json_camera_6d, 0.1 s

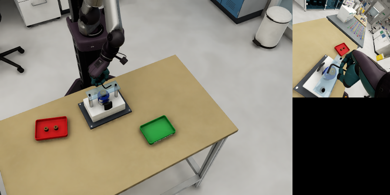R -214 -61 1356, 0 63 77, -80 46 -38, 0, tips 18 37 106, 19 52 108, 6 45 62, -10 42 56, -22 42 51. Base. Camera 1255, 5 -60 -80
{"arm": {"position": [-0.214, -0.061, 1.356], "rotation": [0.595, 0.623, -0.507, -0.803, 0.460, -0.378], "gripper": 0.000, "thumb": [0.018, 0.037, 0.106], "index": [0.019, 0.052, 0.108], "middle": [0.006, 0.045, 0.062], "ring": [-0.010, 0.042, 0.056], "little": [-0.022, 0.042, 0.051]}, "base": [0.000, 0.000, 0.000]}

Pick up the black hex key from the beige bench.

{"arm": {"position": [-0.245, -0.050, 1.362], "rotation": [0.455, 0.693, -0.559, -0.890, 0.337, -0.307], "gripper": 0.000, "thumb": [0.019, 0.042, 0.103], "index": [0.020, 0.046, 0.105], "middle": [0.006, 0.045, 0.062], "ring": [-0.011, 0.043, 0.056], "little": [-0.022, 0.042, 0.050]}, "base": [0.000, 0.000, 0.000]}
